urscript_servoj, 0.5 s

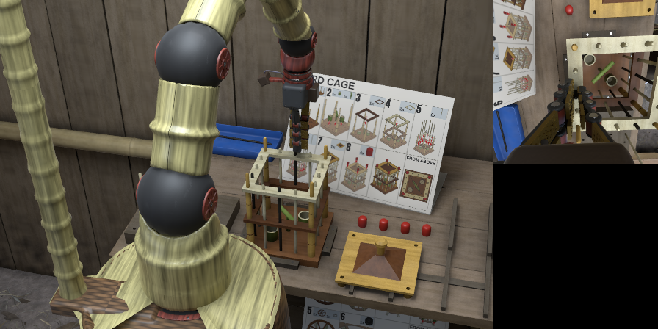R joints 10 26 27 89 0 39 84, 619 -100 232, 0 0 -100, -100 7 0, 5. Torso joints 372. Base. Camera -889 -359 1261, 79 20 -58, 22 -97 -4
servoj([0.1697, 0.4497, 0.4628, 1.5521, 0.0003, 0.6756, 1.4691])
rq_move(245)
set_torso([0.372])
set_base([0.000, 0.000, 0.0000])

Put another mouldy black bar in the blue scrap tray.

servoj([0.1694, 0.3300, 0.3830, 1.5612, 0.0002, 0.8675, 1.4698])
rq_move(255)
